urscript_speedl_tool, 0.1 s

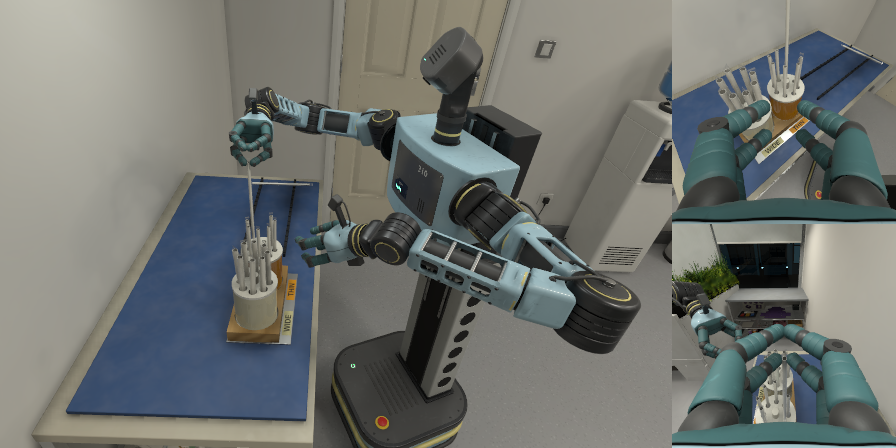R -159 406 802, 0 14 -99, -100 0 0, 0, tips 18 -6 131, 19 7 131, -19 10 132, -19 -9 131. L -14 532 667, -65 53 55, 65 0 76, 27, tips 19 21 131, 19 -22 131, -19 -22 131, -19 22 131. Base. Camera 795, 4 58 81, 100 -7 0

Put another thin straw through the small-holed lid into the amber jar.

speedl(in_tool([-0.011, 0.000, 0.004, 0.11, -0.01, 0.10]), a=5) # right
rq_move(255) # right
set_thumb([0.000, 0.000, 0.000]) # right
set_index([0.000, 0.000, 0.000]) # right
set_middle([0.000, 0.000, 0.000]) # right
set_ring([0.000, 0.000, 0.000]) # right
speedl(in_tool([0.000, 0.000, 0.000, 0.00, 0.00, 0.00]), a=5) # left
rq_move(194) # left
set_thumb([0.000, 0.000, 0.000]) # left
set_index([0.000, 0.000, 0.000]) # left
set_middle([0.000, 0.000, 0.000]) # left
set_ring([0.000, 0.000, 0.000]) # left
set_base([0.000, 0.000, 0.00])
